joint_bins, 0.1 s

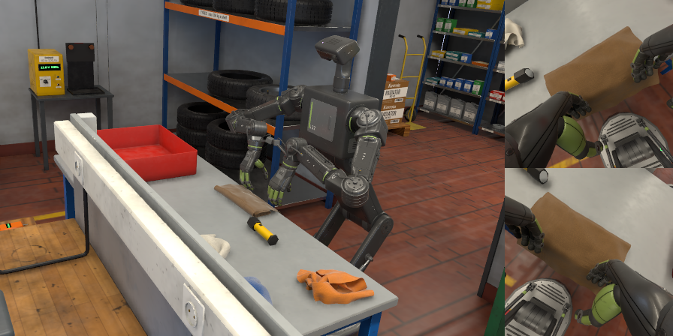R joints 52 42 -69 129 56 -92 80, 321 -90 880, -45 15 -88, 89 5 -45, 61, tips 15 9 125, 21 85 125, 4 86 126, -13 85 122, -28 87 110. L joints 51 35 -69 130 53 -98 90, 310 58 882, -44 -20 -88, -89 -4 46, 60, tips 15 -9 125, 21 -84 125, 4 -85 126, -13 -85 121, -28 -87 109. Torso joints 432. Base. Camera 1422 1482 1670, -52 -77 -36, -84 53 8

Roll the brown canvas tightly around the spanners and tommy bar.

128 128 128 128 128 128 128 163 128 128 128 128 128 128 128 128 128 128 128 128 128 128 128 128 128 128 128 128 128 128 162 128 128 128 128 128 128 128 128 128 128 128 128 128 128 128 128 128 128 128
